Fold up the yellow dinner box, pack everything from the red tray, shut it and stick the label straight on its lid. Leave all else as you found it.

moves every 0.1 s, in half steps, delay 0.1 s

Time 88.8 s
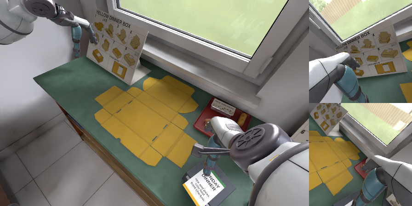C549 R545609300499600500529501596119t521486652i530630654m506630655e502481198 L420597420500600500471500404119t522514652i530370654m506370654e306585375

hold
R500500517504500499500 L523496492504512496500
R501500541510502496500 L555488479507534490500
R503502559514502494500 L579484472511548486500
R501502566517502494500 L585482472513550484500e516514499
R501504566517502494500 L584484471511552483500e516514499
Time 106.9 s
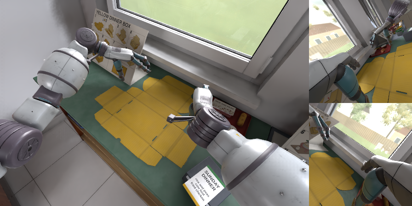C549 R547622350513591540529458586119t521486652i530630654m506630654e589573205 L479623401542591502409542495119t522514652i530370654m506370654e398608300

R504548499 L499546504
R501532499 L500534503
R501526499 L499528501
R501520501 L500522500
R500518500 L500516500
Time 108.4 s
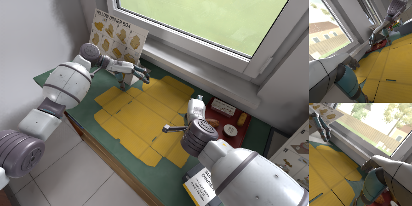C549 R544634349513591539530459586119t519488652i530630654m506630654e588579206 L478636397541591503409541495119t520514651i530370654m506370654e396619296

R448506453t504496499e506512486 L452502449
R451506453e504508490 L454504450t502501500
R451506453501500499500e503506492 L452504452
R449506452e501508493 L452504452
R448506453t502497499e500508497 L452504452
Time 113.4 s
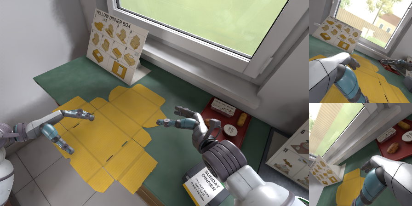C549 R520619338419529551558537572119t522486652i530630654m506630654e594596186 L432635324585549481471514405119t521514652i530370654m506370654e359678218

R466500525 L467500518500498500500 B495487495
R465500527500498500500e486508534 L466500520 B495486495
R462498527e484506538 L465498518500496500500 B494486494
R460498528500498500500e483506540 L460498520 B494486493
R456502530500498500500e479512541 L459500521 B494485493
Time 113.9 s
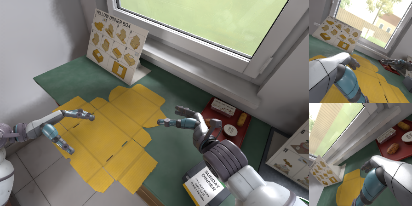C549 R520619338419529551558537572119t522486652i530630654m506630654e596598187 L432635324585549482471514405119t521514652i530370654m506370654e361677217

R457500531500498500500e479512541 L457500522500498500500 B494484494
R457502531500498500500e479510541 L459500524501496501500 B494484494
R457502531500498500500 L457500522 B494484493
R457498531500498500500 L457498522500496500500e490492510 B494484493
R457500531500498500500 L457500522 B493484494
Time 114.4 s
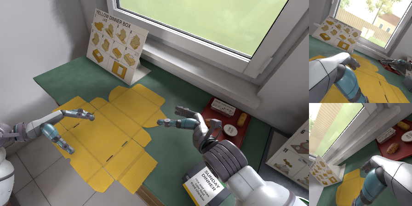C549 R520619338419529551558538572119t522486652i530630654m506630654e599601188 L432635325585550482471514405119t521514652i530370654m506370654e366674215

R459500530500498500500 L462500521500498500500 B493484494
R459500530500498500500 L460500520500498500500 B494485494
R460498528500498500500 L460502520500496500500 B495486494
R463500528500498500500e479502535 L463502520 B495486494
R465500527e480498534 L466500520 B495487494
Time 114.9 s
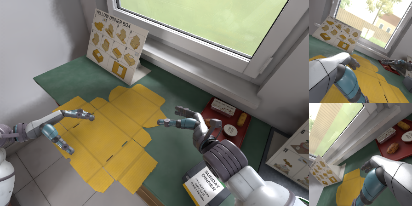C549 R520619338419529551558538572119t522486652i530630654m506630654e600603189 L432635324585549482471514405119t521514652i530370654m506370654e370672213

R469500523501498499500 L470498515500498500500 B495488495
R470500518 L470498515 B495489496
R473500518500498500500 L474502514500498500500 B496490496
R477500517 L477500511 B497491496
R482500515 L482500510 B497493497
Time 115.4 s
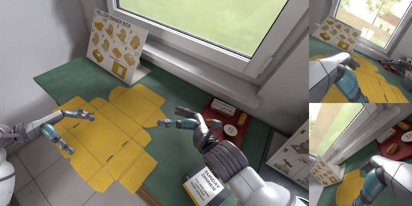C549 R521619337419529551558537572119t522486652i530630654m506630654e600604189 L432635324585549481471514405119t521514652i530370654m506370654e372671212

R483502511 L484500510500498500500 B498494498
R487500507 L487500507e503500503 B498496498
R491500506 L493500504 B499497499
hold
hold
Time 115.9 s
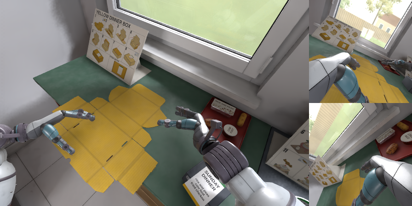C549 R520619337419529551559537572119t522486652i530630654m506630654e600605189 L432635324585549481471514405119t521514652i530370654m506370654e374670212

hold
hold
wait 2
R500502500 L500502500
hold
R500502500e496492499 L500502500e503490494
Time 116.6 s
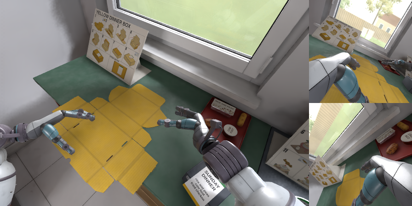C549 R521619338419529551559537572119t522486652i530630654m506630654e600605189 L432635324585549481471514405119t521514652i530370654m506370654e374670212

Re494486497 Le504482490
R500500500e492482494 Le507476487
Re492482494 Le507474484
Re492478494 Le507470484
Re492476494 Le507470484
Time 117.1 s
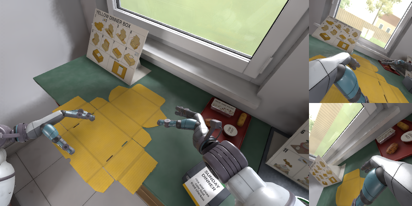C549 R520619338419529551559537572119t522486652i530630654m506630654e599601188 L432635324585549481471514405119t521514652i530370654m506370654e375666209

Re490476496 Le509468486
R499502499e489478494 Le507468487
Re490478496 Le507470487
R500500500e492482497 L500500500e507474490
R500498500e494484497 Le504480493
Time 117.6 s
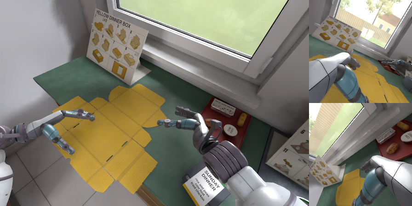C549 R520619338419529551559537572119t522486652i530630654m506630654e596594186 L432635324585549481471514405119t521514652i530370654m506370654e378656205

Re496488499
hold
hold
hold
hold
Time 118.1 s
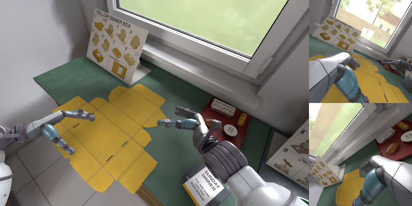C549 R520619338419529551559537572119t522486652i530630654m506630654e595592186 L432636324585549481471514405119t521514652i530370654m506370654e378655204

hold
hold
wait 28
R499506499 L499508496
R499514499 L496518493
R497518497 L494524491501500499500
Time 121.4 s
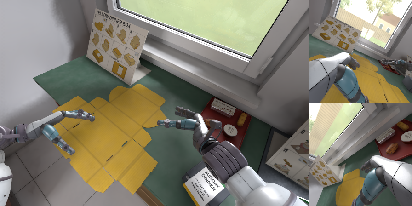C549 R520620337419529551559537572119t522486652i530630654m506630654e595593186 L432637323585549481471514405119t521514652i530370654m506370654e378655203

R499516499 L494522491504500496500
R497516497 L494522489516500487500
R497516497 L494522489528500477500
R497516497 L493524490534500472500
R494514503 L494522494534500472500
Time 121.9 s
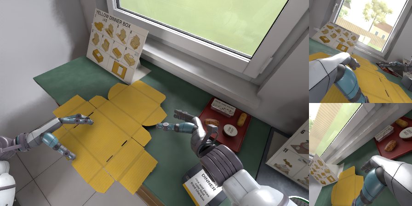C549 R520624337419529551559537572119t522486652i530630654m506630654e594596185 L431642321590542488474531408119t522514652i530370654m506370654e383658198

R472512523 L497514497520500483500
R446506542e457506548 L501508501
R430502555 L500502503497500500500
R429500556500500500500 L500504503494500500500
R430506555 L500502500496502501500t499499500
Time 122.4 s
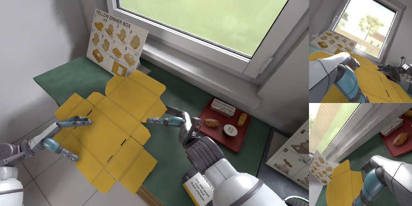C549 R509626346419529551558537572119t522486652i530630654m506630654e587597193 L430644321594534492478542412119t522514652i530370654m506370654e390660195

R438504551e439504552 L501502501493502504500
R459502532 L503496506480500514500
L504488507467500524500t499500500e450484518
L507482507460500531500e439476529
R501500499 L508482506457500531500
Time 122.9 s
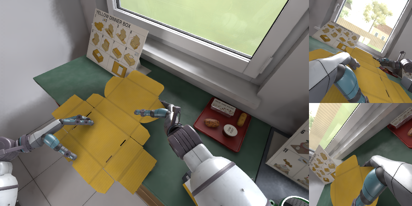C549 R498627354419529551558538572119t522486652i530630653m506630654e575598203 L431643322589542485473523407119t521513652i530370654m507369654e383658198

L507488504462500524500
L507496499467500515500m497501501
L506502497479500507500m496502501
L506504497489502503500m495504501
Ri500498501 L504506496493502501500
